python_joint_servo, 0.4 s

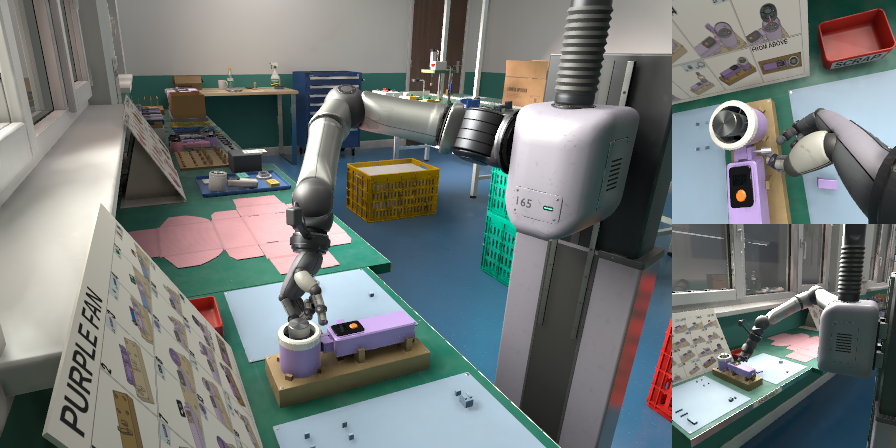R joints 113 57 48 108 94 36 -61, 514 -120 58, 9 83 -56, 47 -53 -71, 9, tips 12 24 105, 13 55 106, 6 37 62, -8 34 55. Torso joints 663. Base. Camera 878 379 448, -59 -73 -35, -78 63 1
arm.servo_j([1.966, 1.002, 0.842, 1.885, 1.644, 0.626, -1.056])
arm.gripper.move(0.009)
arm.move_thumb(0.012, 0.024, 0.105)
arm.move_index(0.013, 0.055, 0.106)
arm.move_middle(0.006, 0.037, 0.062)
arm.move_ring(-0.008, 0.034, 0.055)
torso.move(0.663)
base.move(0.000, 0.000, 0.000)

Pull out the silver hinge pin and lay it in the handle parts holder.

arm.servo_j([2.018, 0.985, 0.787, 1.960, 1.331, 0.596, -1.035])
arm.move_thumb(0.012, 0.023, 0.105)
arm.move_index(0.012, 0.055, 0.106)
